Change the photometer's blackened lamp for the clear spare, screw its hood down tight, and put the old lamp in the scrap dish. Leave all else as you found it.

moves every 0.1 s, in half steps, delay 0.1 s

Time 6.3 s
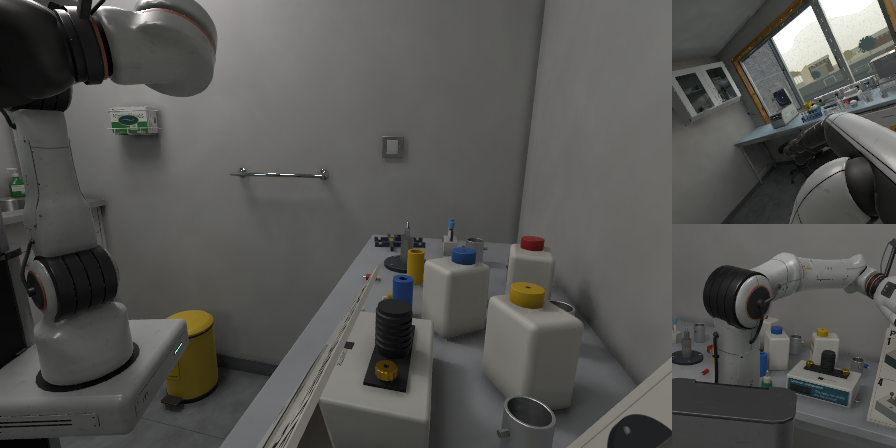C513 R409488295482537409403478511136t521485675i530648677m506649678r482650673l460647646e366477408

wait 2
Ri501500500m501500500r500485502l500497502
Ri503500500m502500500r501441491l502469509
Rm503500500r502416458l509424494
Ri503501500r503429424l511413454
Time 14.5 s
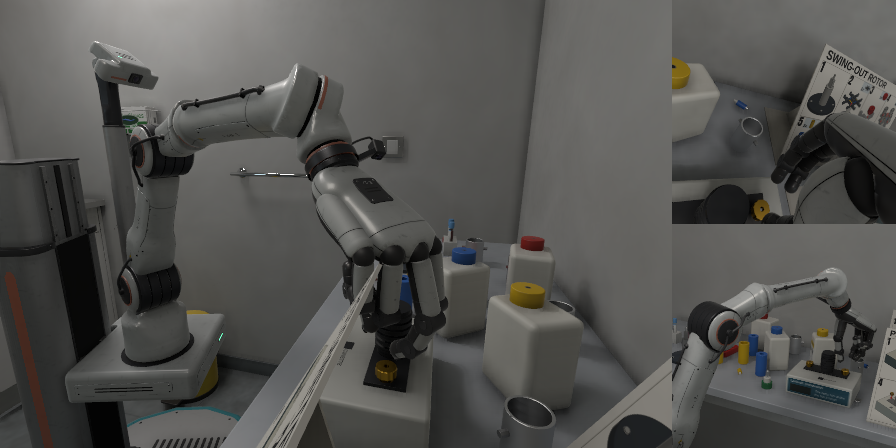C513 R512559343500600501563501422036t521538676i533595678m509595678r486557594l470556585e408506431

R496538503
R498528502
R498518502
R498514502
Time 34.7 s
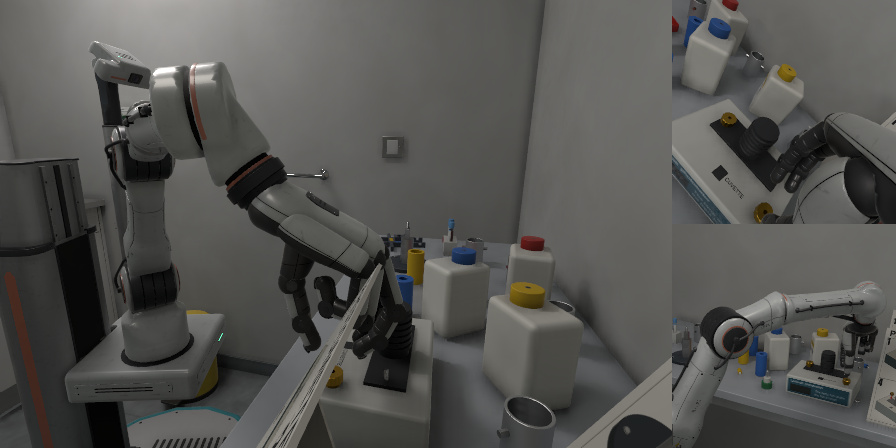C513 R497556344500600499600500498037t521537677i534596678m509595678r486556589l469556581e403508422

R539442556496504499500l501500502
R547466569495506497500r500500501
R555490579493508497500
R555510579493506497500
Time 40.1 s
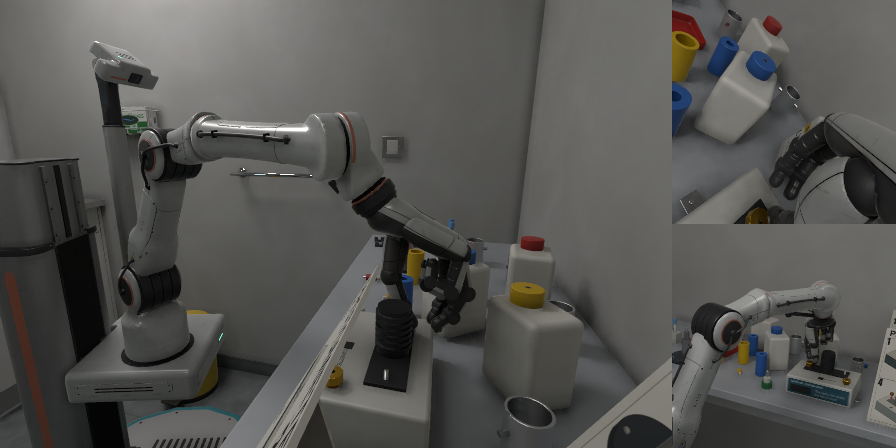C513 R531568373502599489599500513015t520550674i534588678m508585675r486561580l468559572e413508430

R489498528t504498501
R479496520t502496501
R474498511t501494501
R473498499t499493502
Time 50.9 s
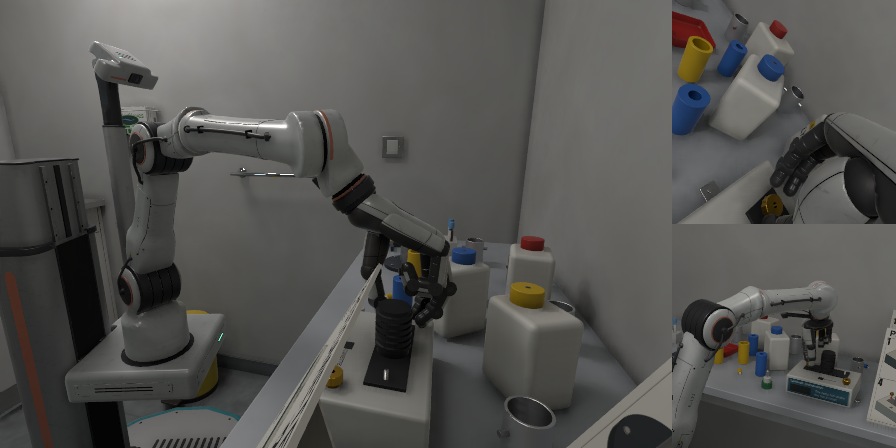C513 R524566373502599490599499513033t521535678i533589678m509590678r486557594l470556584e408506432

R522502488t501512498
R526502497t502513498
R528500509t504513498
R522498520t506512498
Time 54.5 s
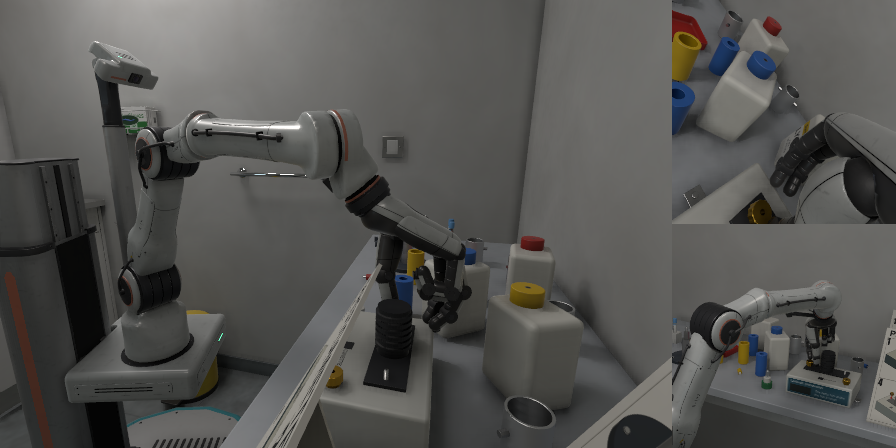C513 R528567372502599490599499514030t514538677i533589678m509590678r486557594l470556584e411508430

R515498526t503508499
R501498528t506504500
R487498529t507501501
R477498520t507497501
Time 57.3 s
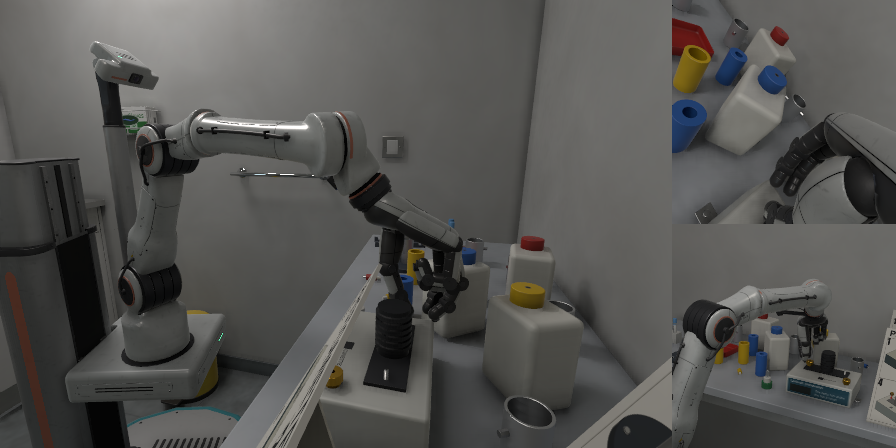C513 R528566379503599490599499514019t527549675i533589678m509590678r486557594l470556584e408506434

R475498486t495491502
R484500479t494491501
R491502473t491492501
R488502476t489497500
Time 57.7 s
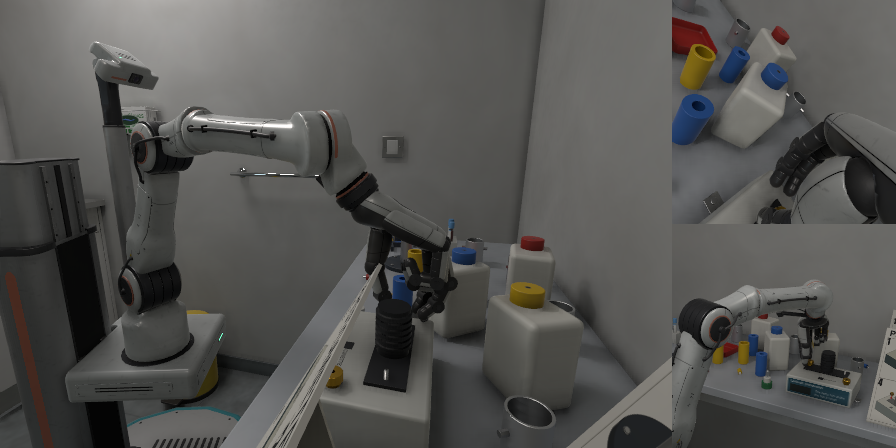C513 R524566377503599490599499513033t528535678i533589678m509590678r486557594l470556584e407505434

R477500484t489504499
R479496496t494507499
R490496500t500506499
Rt504504499
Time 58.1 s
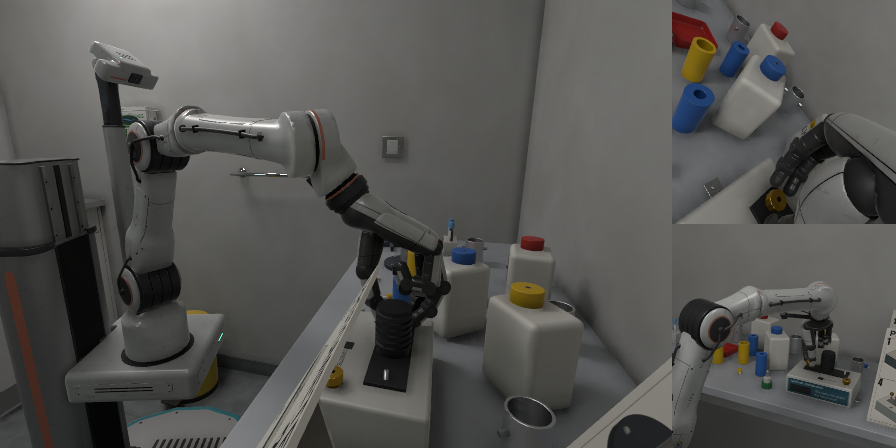C513 R521566374503599490599499514028t517540677i533589678m509590678r486557594l470556584e405505434

Rt504503500
Rt503501500m500499500
Rt501504500i500496500m500495500
Rt501505500
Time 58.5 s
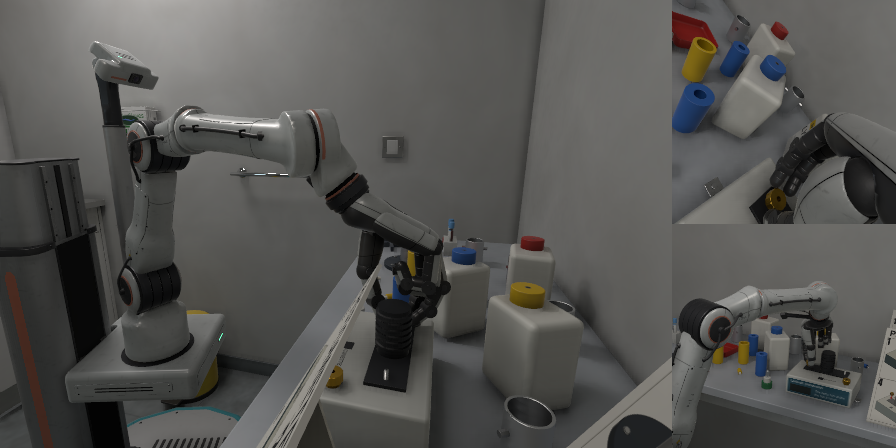C513 R521566374503599490599499514024t521543677i533589678m509589678r486557594l470556584e405505434

Rt501500500i500496500m500495500
Ri500501500m500495500
Ri500501500m500495500
Rt500503500i500499500m500500499
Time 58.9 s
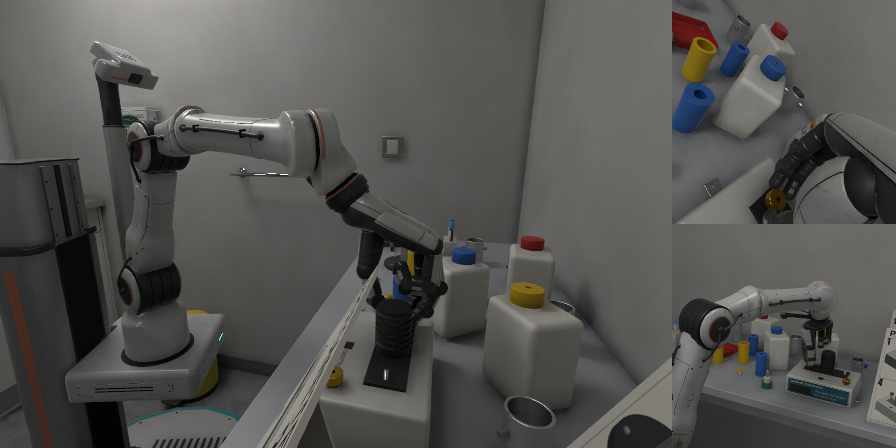C513 R521566374502599490599499514021t521543677i533587678m509584678r486557594l470556584e405505434

Rt500511498i500495499m500498498r500500498l500500498
Rt501518495i499492498m500495497r500500496l500500496
Rm500493497l501500496
Rt502513496i499494498m499494497r500500496l501501496
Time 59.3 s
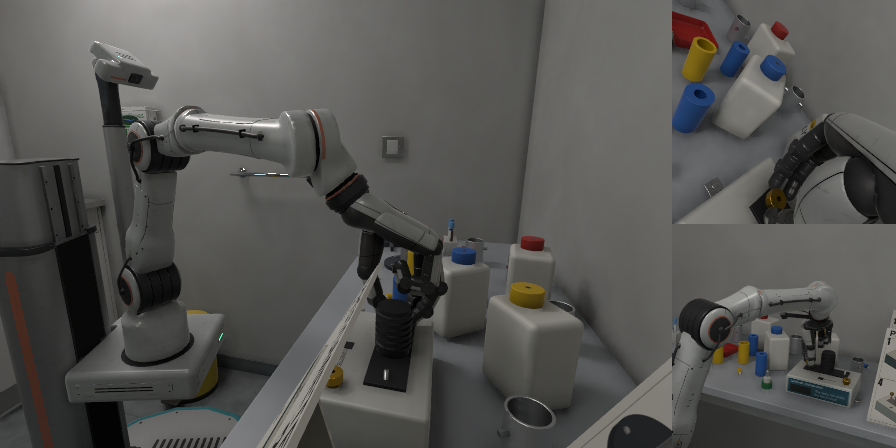C513 R521566374502599490599499514017t521546676i534585678m509584677r486557591l470556581e405505434

R498494500t502512497m499494498r500500496l501501496
R498486500r499500496
R498482500r499501496l500501497
R498482500r500501496l500501497
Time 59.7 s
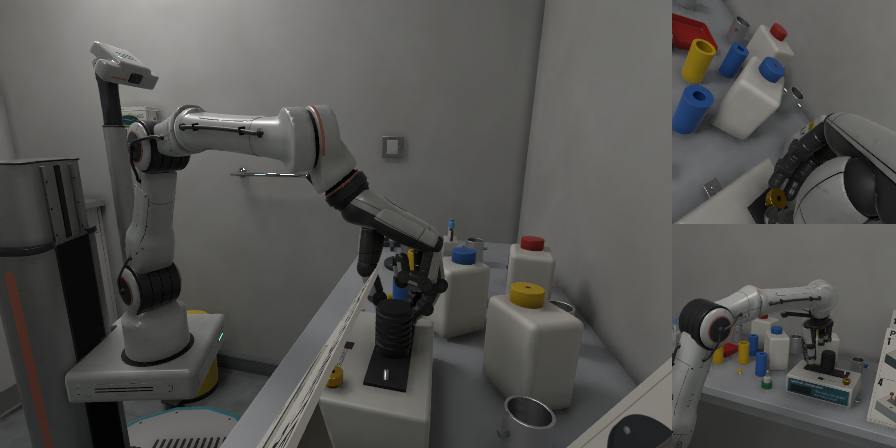C513 R521564374503599490599499514017t521546676i534585678m509584678r486557586l470557577e405505434

R500488500
Rr500501496l500501497
R498498502
hold
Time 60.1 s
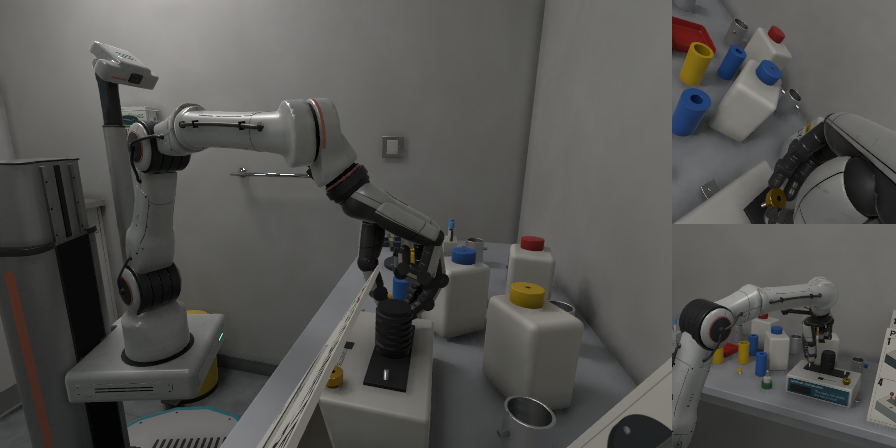C513 R521563374502599490599499514017t521546676i534585678m509584678r486558582l470558574e405505434

Rr499502498l500501499
R491498506
R478498514
R462496523
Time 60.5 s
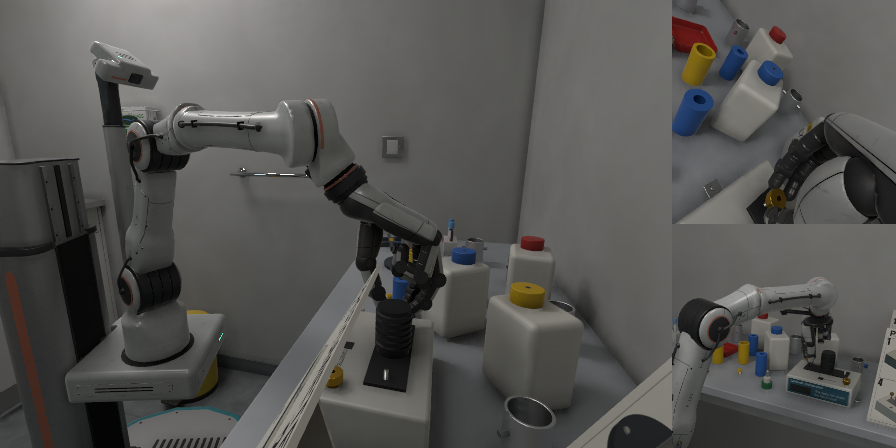C513 R520563375502599490599499514017t521546676i534585678m509584678r486560580l469559572e405504434

R449496532
R449500532t502513496i498493498m500494497r500501499
R456504528t502515496i498492498m500493497
R469512520t502517495i498491497m500492496
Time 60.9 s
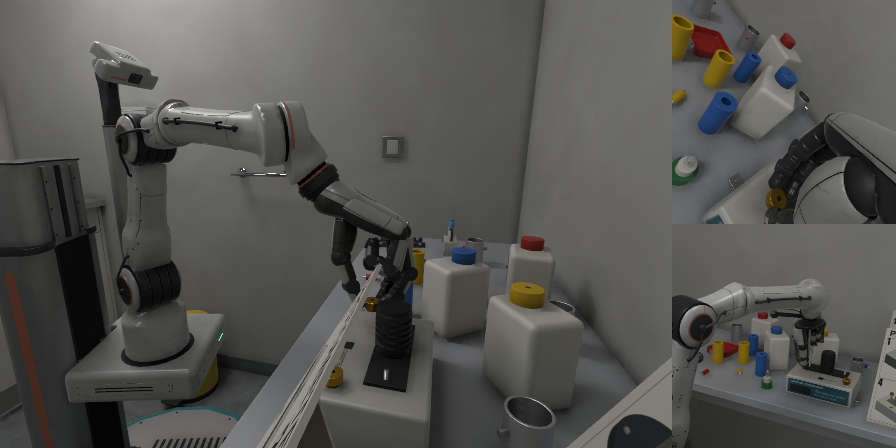C513 R510563381503599489599498513017t521546676i534586678m509583677r486560579l469559572e395501441

R483518509
R494520501
R498518500502500502500t502512497i499494498m500495498
R500512502
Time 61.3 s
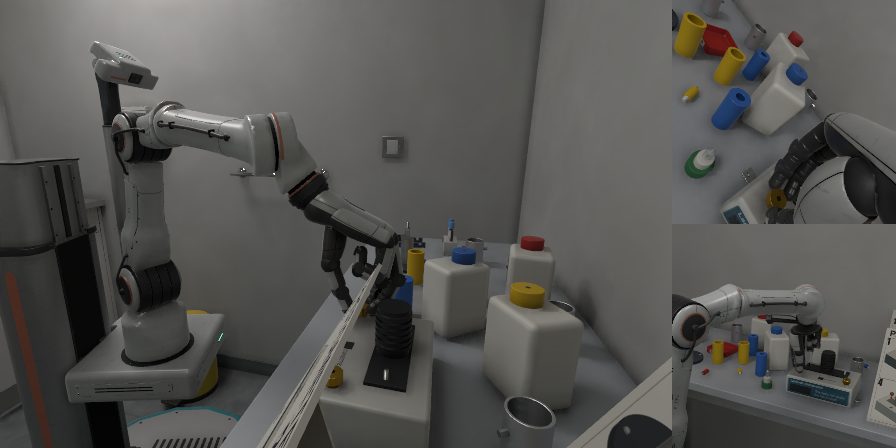C513 R507568383503599490599499513017t521546676i533585678m509583677r486561579l469559572e392500444

hold
Rt501512497
R498498500
Rt501511497i499494498m499496498
R498498500500502500500t500505499i500498499m500498499
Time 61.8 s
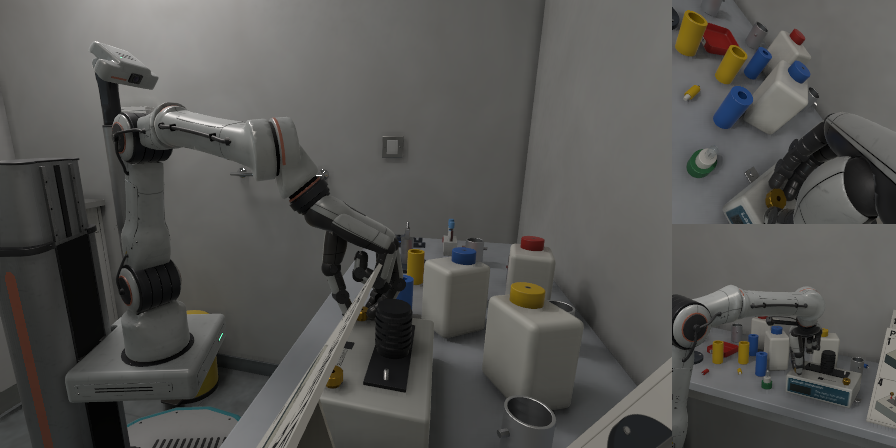C513 R507568383502600490599499513018t521545676i533585678m509583677r486561579l469559572e392500444

R498498500500506500500t501500500i500501500m501500500
R500498500500502500500t500499500i500501500m500501500
R500498500498496500500t500498500i500502500m500502500
Rt500498500i500502500m500502500
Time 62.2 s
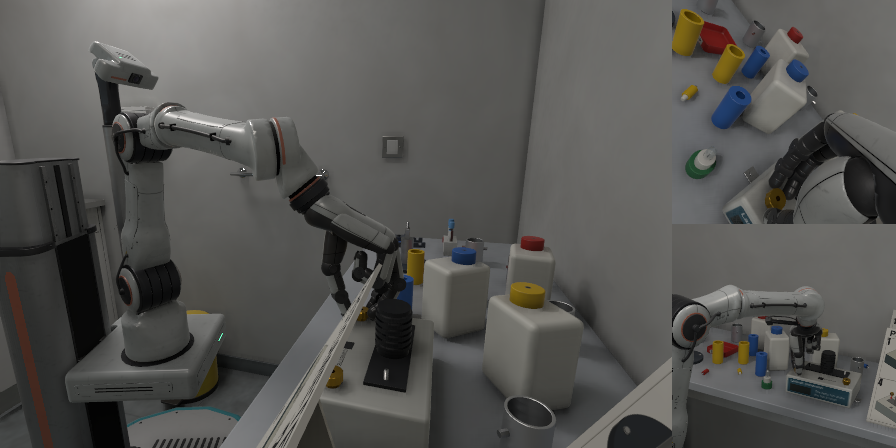C513 R507568383502599490599499513021t522543677i534587678m509585677r486561579l469559572e392500444

Rt500496500i500504500m500504500
Rt500492500i500509500m500511500r500500504l501498505
Rt500487500i500514500m500516500r500498505l500498504
R498488500t500484500i500517500m500519500r500497510l501497508
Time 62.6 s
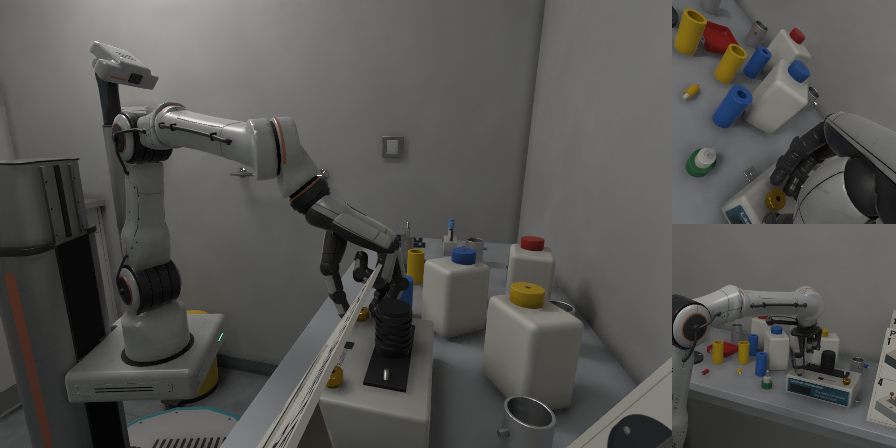C513 R507568383502599490599499513039t521535677i534596678m509596677r486560583l469558576e392500444

R498472500502500500500t500487499i500515500m500515500r500499506l500499505
R489464498507514495500t500492500i500509500r500500505l500500504
R479468494515532491500r500500503l501500502
R470474489520546486500r500500503l501500502
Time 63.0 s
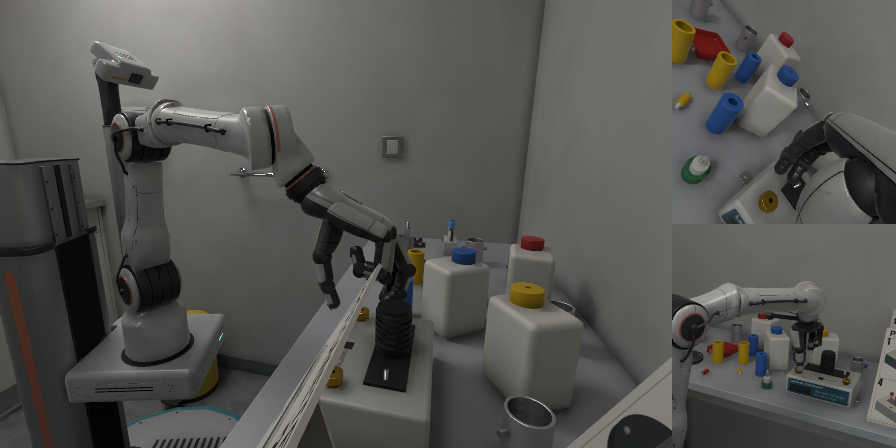C513 R505562383505600495600495501067t521522677i534611678m509611677r486558590l469557581e389500446

R469482487522554486500r500500503l501500502
R473486485521558484500r500499502l500500502
R481486483520558484500r500499502l500499502
R487486482518558485500
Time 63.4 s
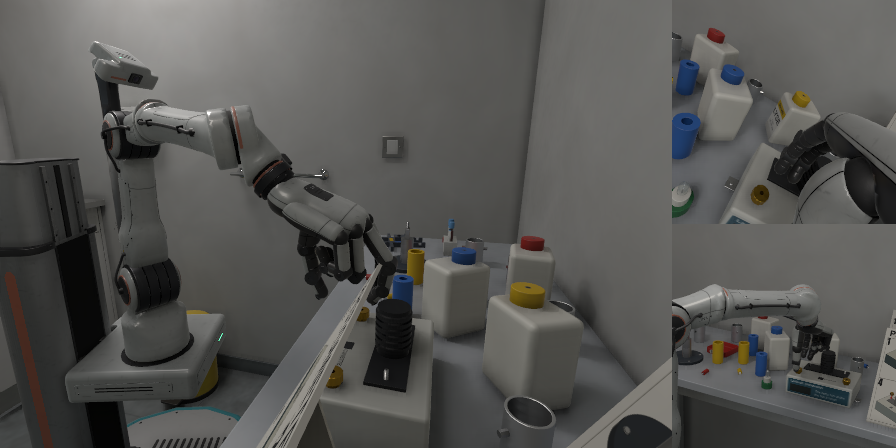C513 R500558380518598508590487458068t521522677i534611678m509611677r486557593l469556584e380499453

R493486483513556483500l501499501
R495488485511552484500
R496490487509546484500
R496492489508544486500
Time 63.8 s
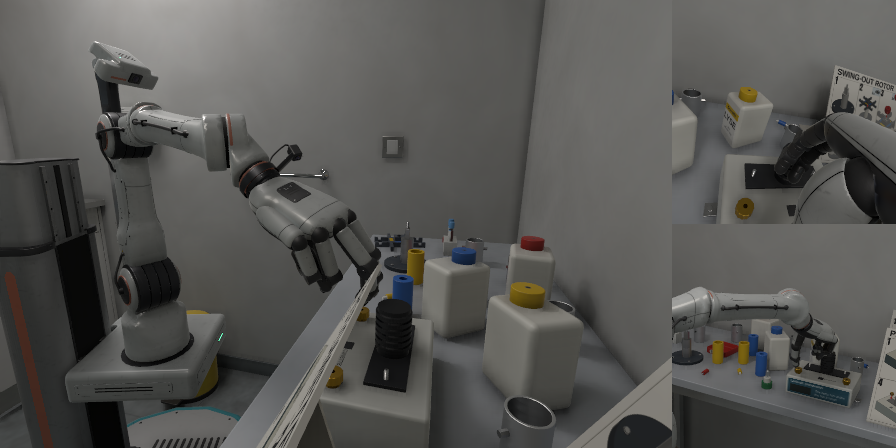C513 R499556376532594509567484428068t521522677i534611678m509611677r486557594l470555585e375499458

R498492488506542487500
R498492488505540485500
R498492490505538485500
R501492492505538485500
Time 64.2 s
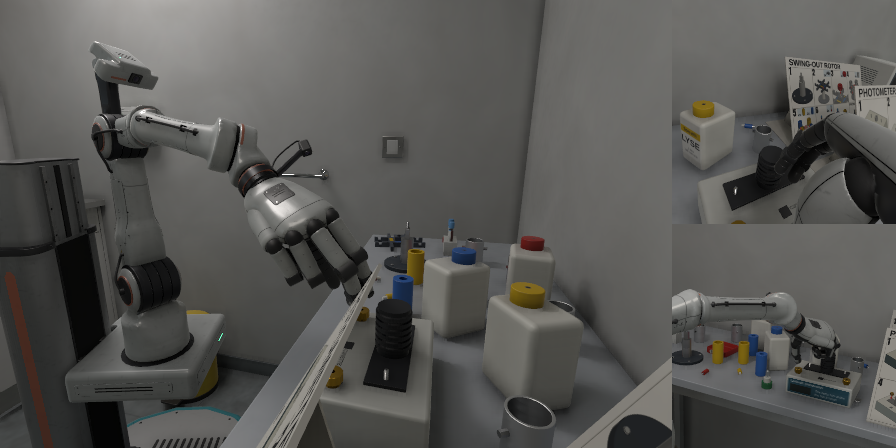C513 R499554373547588502535483408068t521522677i534611678m509611677r486557594l470555585e370500461

R502492489505538485500
R502494489505538483500
R504494489505538481500
R508494486506540479500
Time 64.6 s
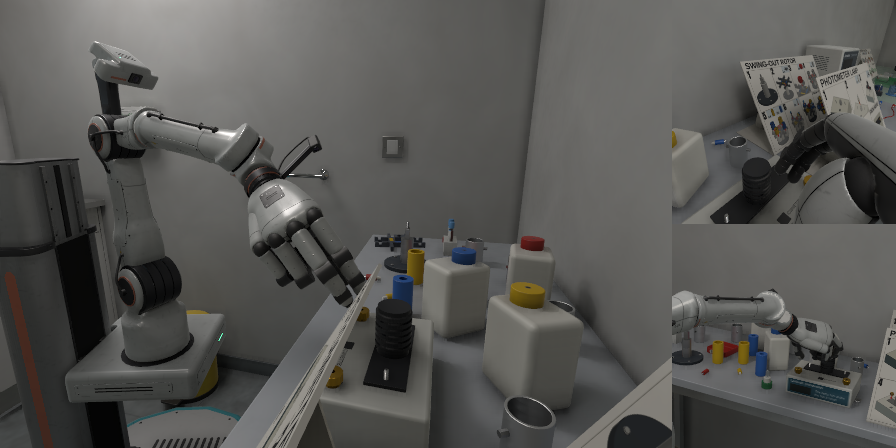C513 R500552370558581490504485401068t521522677i534611678m509611677r486557594l470555585e368500460

R513494483506542479500
R519492482508546476500
R525490481509548472500
R525494483506540475500
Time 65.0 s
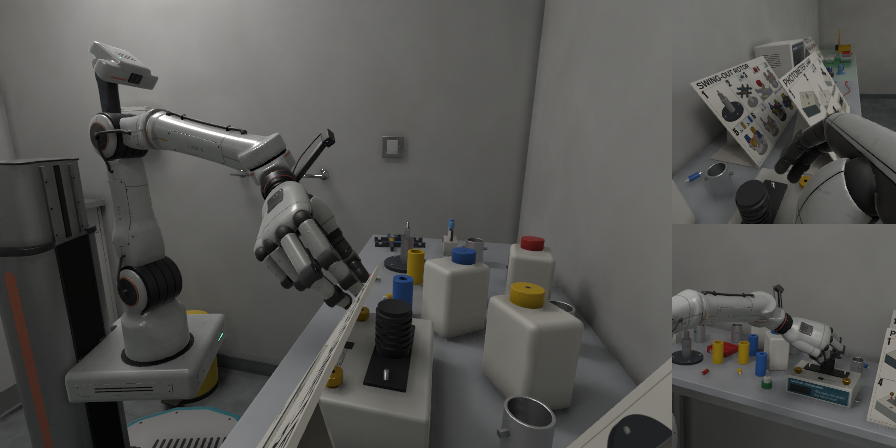C513 R504549365567569474468495405068t521522677i534611678m509611677r486557594l470555585e374499456

R518496489503528483500
R509498494503516491500
hold
hold
